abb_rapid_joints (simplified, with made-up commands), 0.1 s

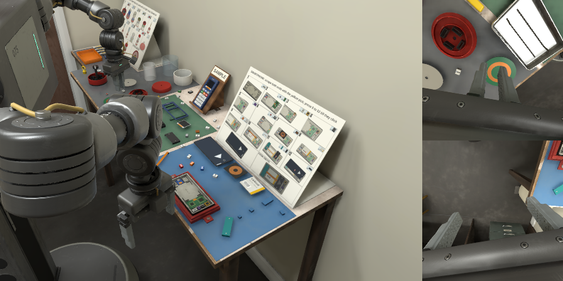R joints 110 51 -121 131 -70 0 -147, 400 -329 179, 0 0 -100, 73 68 0, 110. L joints 94 94 -120 122 -67 -14 -102, 263 539 76, 1 0 -100, -61 -79 0, 19. Torso joints 785. Base. Camera 457 -862 797, 11 80 -60, 99 -14 0
T_ROB_R: MoveAbsJ [109.9,50.8,-120.7,130.8,-70.4,-0.1,-146.5], v10, fine, tool0;
T_ROB_R: g_MoveTo 110.0;
T_ROB_L: MoveAbsJ [94.2,94.0,-120.3,122.0,-67.3,-13.9,-102.4], v10, fine, tool0;
T_ROB_L: g_MoveTo 19.1;
Set_torso [785.1];
Set_base [0.0,0.0,0.0];

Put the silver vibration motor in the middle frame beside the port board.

T_ROB_R: MoveAbsJ [109.9,50.7,-120.7,130.8,-70.4,-0.1,-146.5], v10, fine, tool0;
T_ROB_L: MoveAbsJ [93.1,103.3,-117.9,118.3,-68.2,-12.1,-113.4], v400, fine, tool0;
